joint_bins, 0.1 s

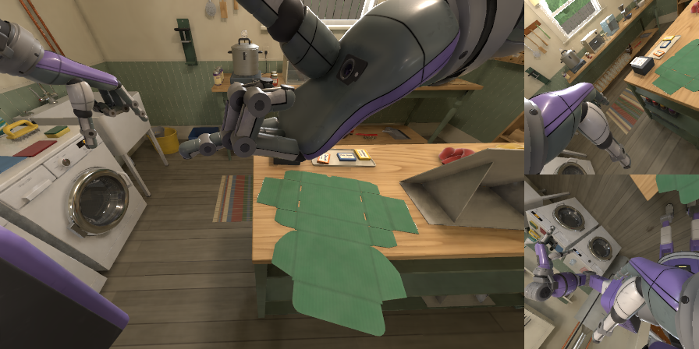R joints 121 36 -73 121 -29 49 -47, 239 113 1349, -54 81 25, -7 25 -97, 72, tips 15 -12 123, 16 106 124, 6 44 74, -10 40 66. L joints 14 75 52 122 85 -103 20, 346 417 1209, 0 0 -100, -100 0 0, 72, tips 15 12 123, 16 -106 124, 6 -44 74, -10 -40 66. Torso joints 482. Base. Head 20 42. Camera 138 29 1379, 69 26 -67, 35 -94 0

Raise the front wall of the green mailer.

124 134 127 126 154 104 141 190 128 128 128 128 128 128 128 128 128 128 128 128 128 128 128 128 128 128 128 190 128 128 128 128 128 128 128 128 128 128 128 128 128 128 128 128 128 128
